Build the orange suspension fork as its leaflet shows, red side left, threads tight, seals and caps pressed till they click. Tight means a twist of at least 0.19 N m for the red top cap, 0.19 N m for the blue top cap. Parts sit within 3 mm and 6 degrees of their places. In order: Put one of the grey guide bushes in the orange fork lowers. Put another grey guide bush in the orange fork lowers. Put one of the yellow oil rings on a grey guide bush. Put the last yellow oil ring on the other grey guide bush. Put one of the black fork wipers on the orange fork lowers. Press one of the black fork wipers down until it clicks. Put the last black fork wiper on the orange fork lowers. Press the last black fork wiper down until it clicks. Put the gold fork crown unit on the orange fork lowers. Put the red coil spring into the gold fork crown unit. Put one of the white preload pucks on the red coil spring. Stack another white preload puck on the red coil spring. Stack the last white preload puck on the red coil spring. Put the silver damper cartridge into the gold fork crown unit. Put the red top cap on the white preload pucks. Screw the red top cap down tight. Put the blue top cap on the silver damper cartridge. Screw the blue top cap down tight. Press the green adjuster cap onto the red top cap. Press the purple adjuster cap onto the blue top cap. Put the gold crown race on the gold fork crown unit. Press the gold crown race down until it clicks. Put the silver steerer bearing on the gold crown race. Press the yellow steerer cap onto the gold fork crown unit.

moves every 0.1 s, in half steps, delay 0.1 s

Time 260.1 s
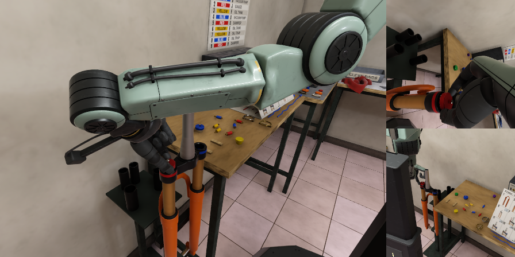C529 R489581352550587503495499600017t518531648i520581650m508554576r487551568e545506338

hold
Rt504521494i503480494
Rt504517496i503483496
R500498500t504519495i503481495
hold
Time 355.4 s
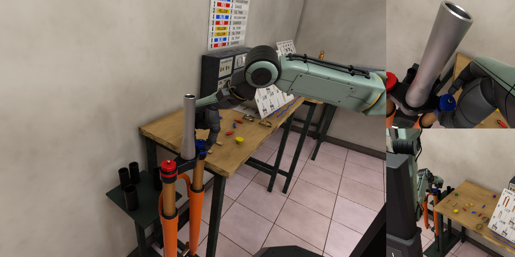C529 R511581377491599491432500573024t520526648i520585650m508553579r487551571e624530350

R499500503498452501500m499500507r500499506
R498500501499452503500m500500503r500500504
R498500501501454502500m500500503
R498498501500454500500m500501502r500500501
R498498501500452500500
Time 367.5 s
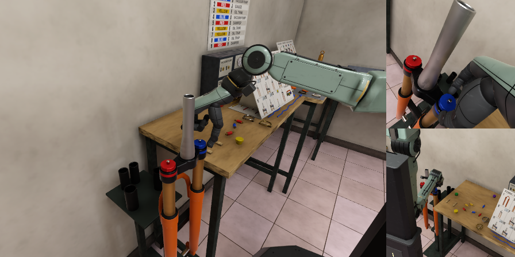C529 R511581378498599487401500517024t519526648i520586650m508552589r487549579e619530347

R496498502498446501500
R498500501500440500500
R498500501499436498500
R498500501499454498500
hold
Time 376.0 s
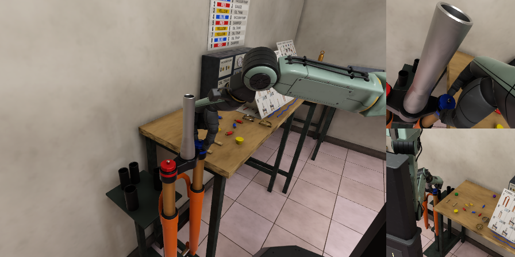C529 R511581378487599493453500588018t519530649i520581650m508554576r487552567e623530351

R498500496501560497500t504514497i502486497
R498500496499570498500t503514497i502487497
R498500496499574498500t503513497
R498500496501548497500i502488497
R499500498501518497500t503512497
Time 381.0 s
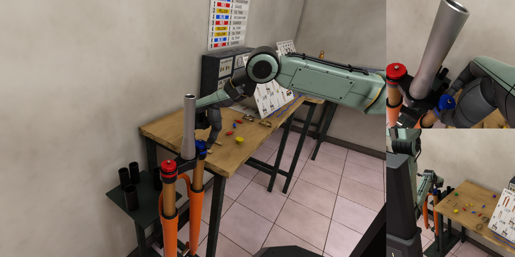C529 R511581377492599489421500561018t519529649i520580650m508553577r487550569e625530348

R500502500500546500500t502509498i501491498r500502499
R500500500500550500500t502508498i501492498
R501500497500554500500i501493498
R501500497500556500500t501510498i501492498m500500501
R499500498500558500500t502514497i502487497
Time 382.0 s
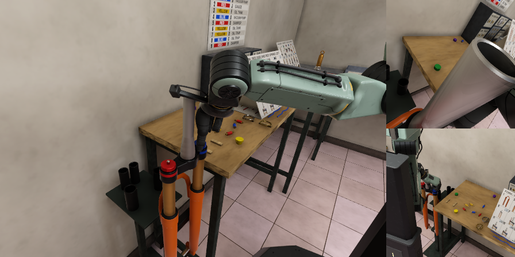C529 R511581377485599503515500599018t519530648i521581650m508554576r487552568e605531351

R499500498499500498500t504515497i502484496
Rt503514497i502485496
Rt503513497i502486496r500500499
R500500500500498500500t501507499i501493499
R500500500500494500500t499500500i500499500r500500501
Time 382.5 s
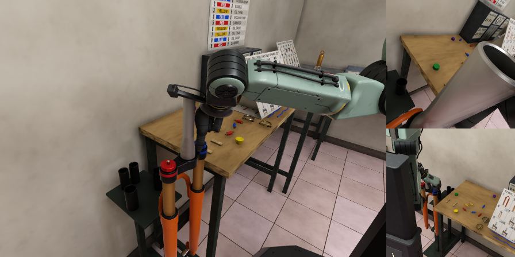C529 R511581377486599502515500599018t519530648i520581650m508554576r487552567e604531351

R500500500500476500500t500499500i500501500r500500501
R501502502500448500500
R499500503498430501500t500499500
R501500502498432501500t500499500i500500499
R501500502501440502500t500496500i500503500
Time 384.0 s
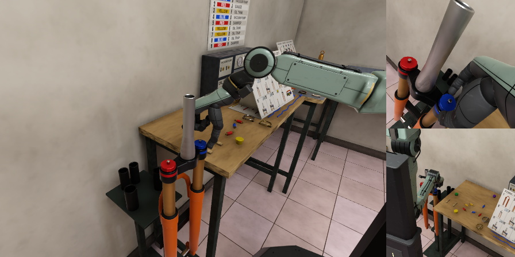C529 R511581377496599487405500532024t520527649i520586650m508553587r487548579e623530347

R499500503498452501500m500500502
R496498502500446500500
R497500499500440500500
R497500499500436500500
R498500501499450498500
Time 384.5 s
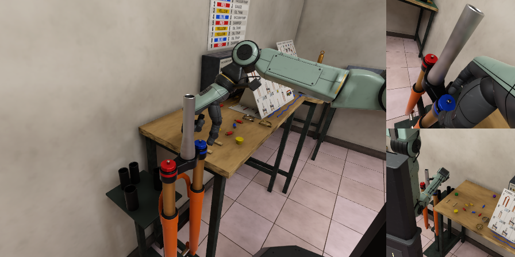C529 R510581377502599487402499480024t520527649i520586650m508552589r487548580e613531350

R498500501499476498500
hold
hold
hold
hold
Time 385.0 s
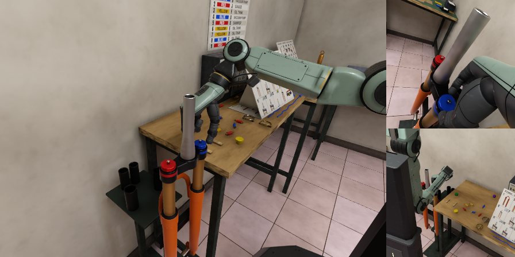C529 R510581377505599487407500464024t520527649i520586650m508552589r487548580e606531355

R501500502500502500500t500503500i500496500
R501500502500506500500t500505500i500494500
R501500502500514500500
R502500499500522500500t500505499i500494499
R502502499500538500500t501517496i502483495m500500497r500500497
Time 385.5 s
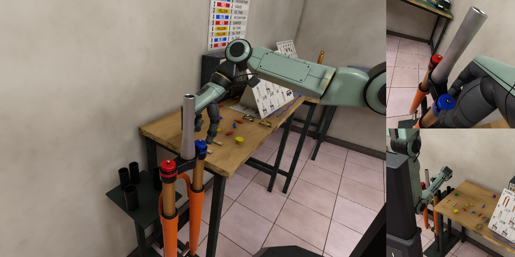C529 R510581378503599486404500474019t519529649i520582650m508552589r487548580e609531353

R502502499500552500500t503527492i504473491m500499496r500500496
R503500501500560500500t504527492
R502500499500558500500t504529491i505473491m500500496r500500497
R502500499503552501500m500500496r500500497
R502500499503550501500t504527492i504474491m500500496r500500497
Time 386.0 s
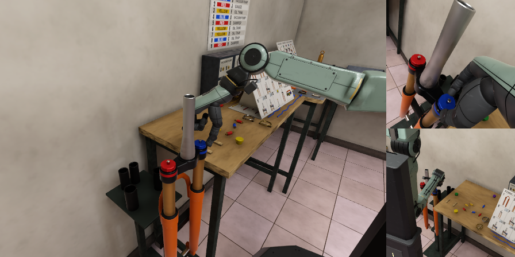C529 R510581378498599486402501520016t518531648i521581650m508552584r487548575e619530348

R501500497500548500500t505525493i503475492m500500496r500501497
R501500497500548500500t505523494i502477493m500500496r500501497
R502500499500546500500t505521494i503479494m500500496r500501497
R502500499501546502500t505520495i503480495m500501497r500501497
R501500497503546501500t504519495i503481495
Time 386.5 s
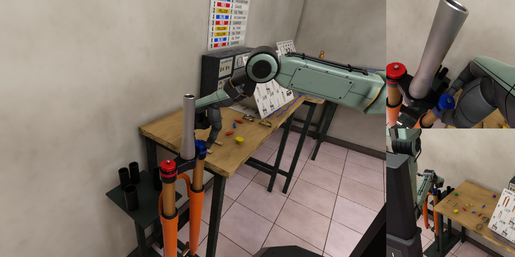C529 R511581378491599489424500565017t519531648i520581650m508552577r487550569e626530348

R501500497502548499500i503482495m500502499r500501498
R499500498500550500500t504517496i502483495m500501499r499502499
R499500498500554500500t504516497i502484496
R499500498502556499500
R498500496501558497500
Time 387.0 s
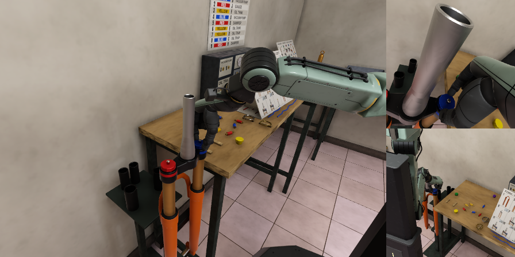C529 R511581378486599494460500592018t519530649i520581650m508554576r486552568e622530351

R498502496499566498500t503515496i502485496
R498502496499576498500t503514497i502486497
R498500496501558497500t503513497i502487497
R499500498501526497500
hold
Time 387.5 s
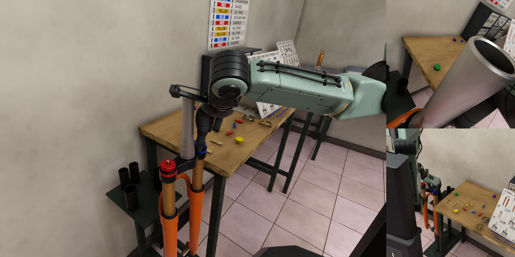C529 R511581377485599503516499599018t520531649i520581650m508554576r486552568e604531351

R500500500
Rt503512497i502487497
R499500498499496498500t501506499i501494499
R499500498499492498500t499500500i499500500
R498502501500474500500t500499500i500501500
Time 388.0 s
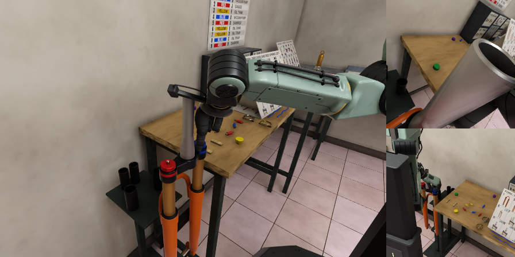C529 R511581377486599502514500599018t520531649i520582650m508554576r486552568e604531351

R499502503500446500500t500499500
R502500504500430500500t500499500
R502498504499432503500t500499500i500501500
R501498502499440503500t500496500i500503500
R500500500501444502500
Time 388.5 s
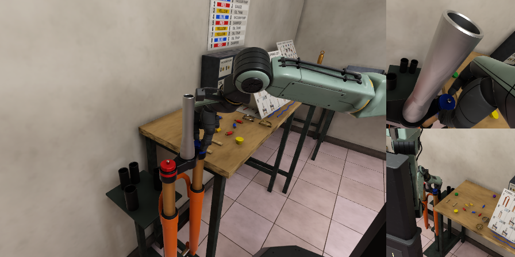C529 R511581378488599494462500593022t520528649i520584651m508554576r486552568e618530352

R498502501500446500500t500499500m500499503r500499502
R498500501498450501500m500499507r501497507
R501500502499452503500i500499500m500500507r501497508
R501500502501452502500m500500507r500498508
R499500503500454500500m500500507r500499505
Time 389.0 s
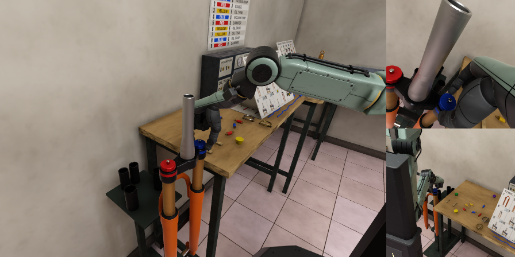C529 R511581378492599489420500560024t520526649i520586651m508553584r487549576e625530348

R498500501498454501500m500500503r500500503
R498500501498452501500m500500503r500500502
R498500501500452500500
R498500501500452500500
R498500501498450501500
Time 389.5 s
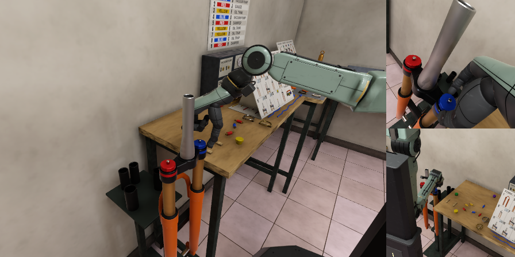C529 R511581378497599487402501522024t520526649i520586651m508553589r486548580e621530347

R498498501498446501500
R498500501500440500500
R497500499500436500500
R498500501499452498500
R500500500499480498500
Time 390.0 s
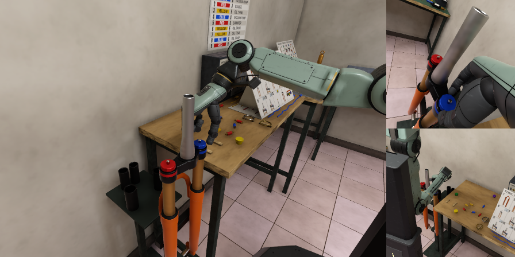C529 R510581378503599487405499468024t520526649i520586651m508553589r486548580e609531353

R502500499
Ri499500499
hold
hold
R498500501500502500500t499502500i500498500
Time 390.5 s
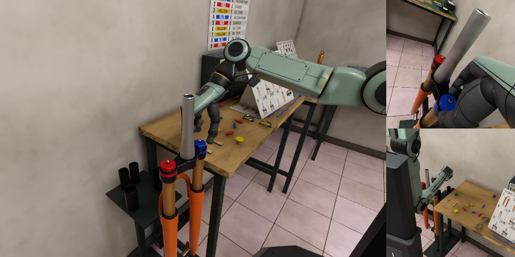C529 R510581378505599487407500464024t520526649i520586650m508553589r486548580e606531354

R500500500500504500500t499505500i500496500
R502500499500512500500
R502500499500522500500t500504500i500499500
R502500499502538499500t501511498i501490498m500500499r500500499
R502500499500554500500t503522494i504478494m500500496r500500496
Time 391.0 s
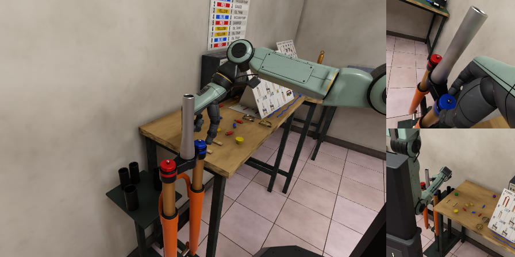C529 R510581378503599486402500482018t518531649i520583650m508553589r486548580e611531351

R503500501500560500500t504531489i505469489
R504500498500558500500i505470490m500500496r500500496
R504500498501552502500t504531489i505469489m500500496r500500497
R502500499503548501500t505530490m500500496r500500497
R502500499502548499500t505529490i504470490m500500496r500501497
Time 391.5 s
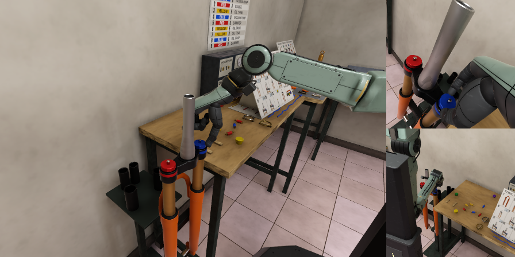C529 R511581378496599486404500529016t518533648i521582650m508553583r486549574e621530347

R502502499500548500500t505526492i504474492m500500496r500501497
R502502499500546500500t504524493i504476493r500501497
R502500499500546500500t503522494i503477494m500501497r500501497
R502500499500548500500t503521494i503478494r500501497
R502502499502548499500t503520494i503479494m500501498r500501498
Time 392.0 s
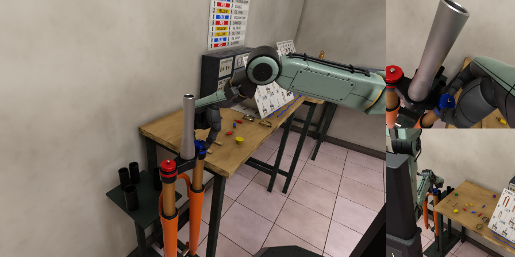C529 R511581378491599489427500569016t519532648i520582650m509553577r486550569e625530348

R502502499502550499500t503519495i503481495r500501499
R502500499500554500500t502518495i502482495
R499500498500554500500t502519495i503481495
R499502498500558500500
R501502497499568498500
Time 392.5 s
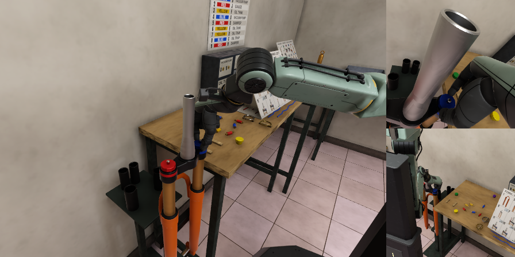C529 R511581377486599497476500597017t520532648i520582650m509554576r486551568e617531352

R501502497499576498500
R499500498499556498500
R499500498499524498500
hold
R500500500499500498500
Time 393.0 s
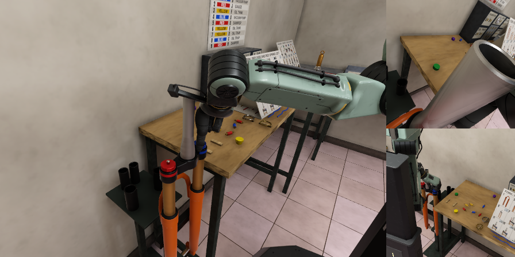C529 R511581377485599502516500599017t519532648i521582650m509554576r486551568e604531351

hold
Rt503518496i502483496
R500502500500498500500t502508498i501492498
R501502502500494500500t500499500i500499500
R501502502500474500500i500501500
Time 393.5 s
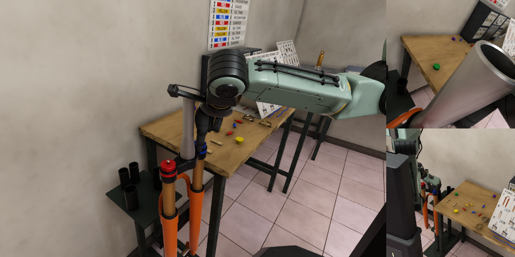C529 R511581377486599502514500599018t519531648i521582650m509554576r486551568e604531351

R499502503500444500500
R499500503500428500500t499500500i500501500
R502498504500432500500t499499500i500501500
R501498502499442503500t500498500i500502500
R498500501499446503500
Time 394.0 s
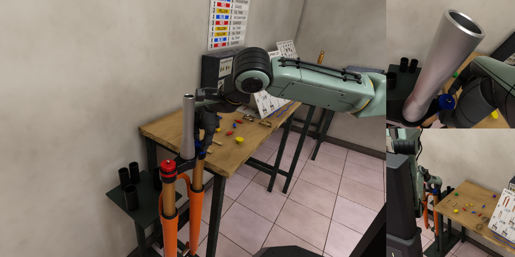C529 R511581378488599494462501593022t519529649i520585650m509554576r486551568e618530352

R498500501501446502500m500500501r500500501
R498500501501448502500t500499500m500499506r500498505
R500500500499452503500m500498509r500499506
R498498501499452503500i499500500m500498509r500499506
R499498503498452501500m499500506r500499506
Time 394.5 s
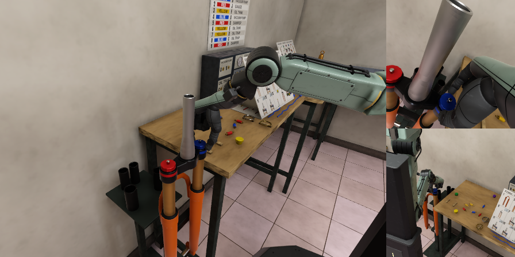C529 R511581377492599489420500560023t519527649i520586650m509552584r486550574e625530348

R499500503498454501500
R496500502501454502500m500501502r500499503
R496500502501452502500m500500502r500500502
R498498501500452500500m500500502
R500498500500450500500r500500501
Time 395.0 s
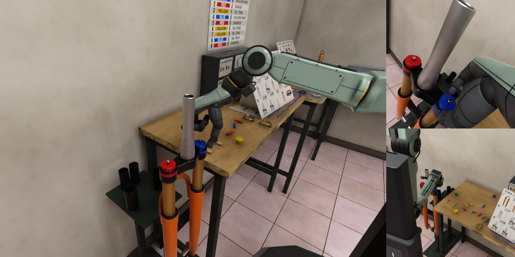C529 R511581378497599487402500518023t519527649i520586650m508552588r486549579e620530347

R498500501500444500500
R498502501499440498500
R497500499499438498500
R497500499499452498500
hold
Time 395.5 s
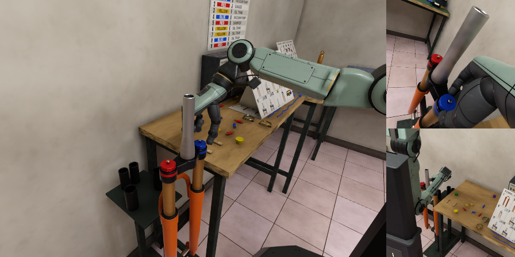C529 R510581378504599487405500469023t519527649i520586650m508552589r486548579e609531353

R502500499499496498500
hold
R500500500
hold
Rt500502500i500497500
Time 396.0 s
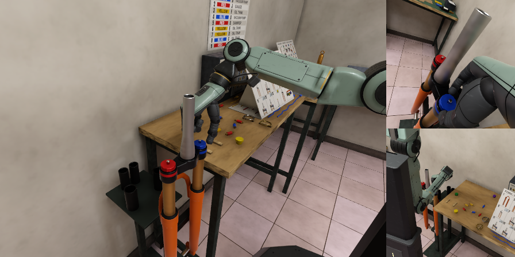C529 R510581378505599487407500464023t519527649i520586650m508552589r486548579e606531354

R500500500500502500500t500505500i500494500
R500500500500506500500
R500500500500514500500t501504499i501495499
R500500500500524500500t502516496i503484496m500500498r500500498
R502500499500538500500t503527492i504474492m500500496r500500496
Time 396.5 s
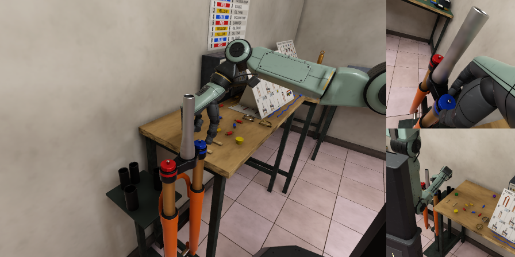C529 R510581378504599487404500472018t519530649i520582650m508552589r486548579e607531354

R503500501500552500500t503529491i504473491
R504500500501558502500t504530491i504472490m500500496r500500497
R504500498501558502500t504528492i504473491m500500496r500500497
R502500499501552502500t504526493i504474492m500500496r500500497
R502500499501548502500t504524493i504477493m500500496r500501497
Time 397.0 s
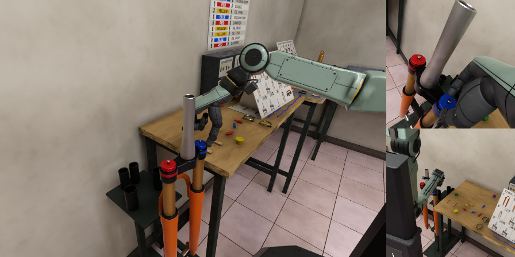C529 R510581378497599486403500525016t519531648i520581650m508552582r486549573e621530347

R502500499500548500500t503521494i503479494m500500496r500501497
R502500499500548500500t503517495i502483495m500500496r500501497
R502500499503548501500t503516496i502484496m500501497r500501497
R502500499503548501500
R502500499500546500500t503519495i503481495m500501499r500501498
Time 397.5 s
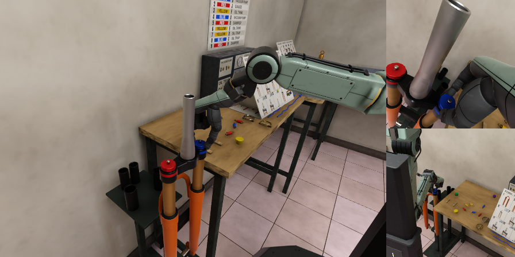C529 R511581378491599490425500566017t519531648i520581650m508553576r486550569e626530348

R500500500500546500500r500501499
R499500498500542500500r500501499
R499500498500524500500
R500500500
hold
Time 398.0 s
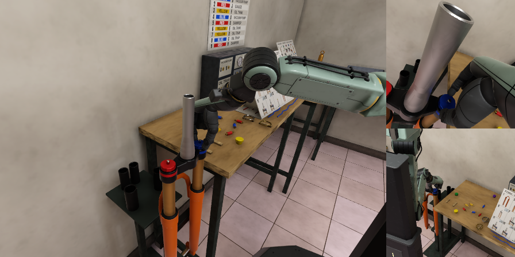C529 R511581378488599493446500584017t519531648i520581650m508554576r486552567e623530351

hold
hold
R500500500500496500500t503517496i502484496
R500500500500490500500t501508499i501493499
R500500500500476500500t499500500i501500500
R500500500500460500500t499499500i501500500
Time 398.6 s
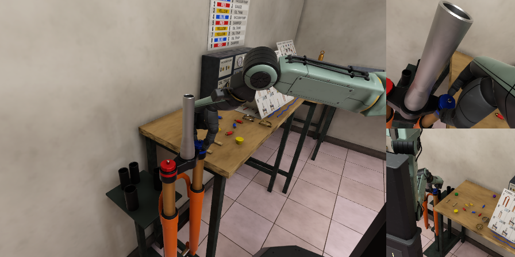C529 R511581378489599491438500579019t520531649i520583650m508554576r486552567e624530350

R500500500500454500500i500500499
R498500501500454500500t500499500i499500500
R498500501500454500500t500498500i500501500
R498500501499452503500t500497500i500502500
R498502501499452503500t500498500
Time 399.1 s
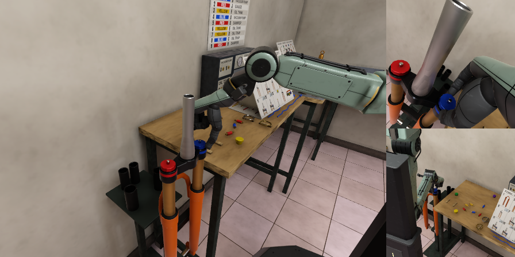C529 R511581377494599488412500548022t519528649i520585650m508554576r486552567e625530347

R499502503500454500500
R498502501500454500500m500499505r500498505
R498500501500466500500m500500507r500497507
Rm500500507r500498509
Rm500500507r500499507
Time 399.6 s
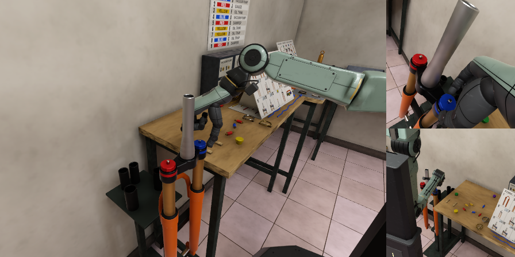C529 R510581378498599486401500512024t519527649i520586650m508553582r486549574e618530348

Rm500499506r500500505
hold
Rm500500502
Rt500502500i500497500m500500502r500500501
R500502500t500505500i500495500
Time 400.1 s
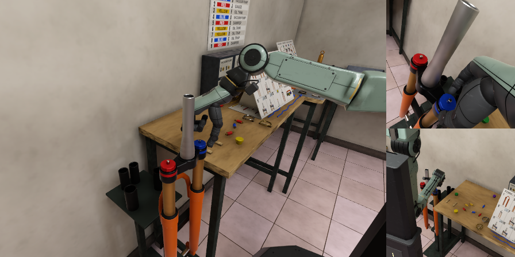C529 R510581378498599486401500512023t519527649i520586650m508552589r486549579e618530348

Ri500495500
R500500500t500501500i500494500
Rt501507498i501491498m500500499r500500499
Rt502520495i503479494m500500497r500500496
Rt503532490i505470489m500499496
Rt503532489i505470489m500500496r500500496
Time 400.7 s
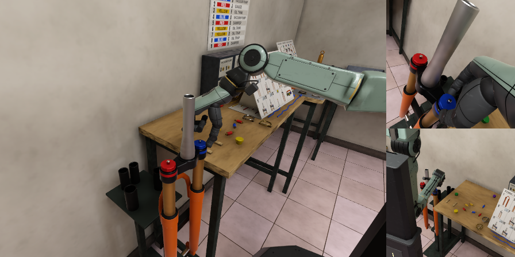C529 R510582378498599486401500512017t519530648i520581650m508552588r486549577e618530348

Rt503533489i505469489m500500496r500500497
Rm500500496r500500497
R500500500500506500500m500500496r500501497
R500500500500522500500m500500496r500501497
R502500499500538500500
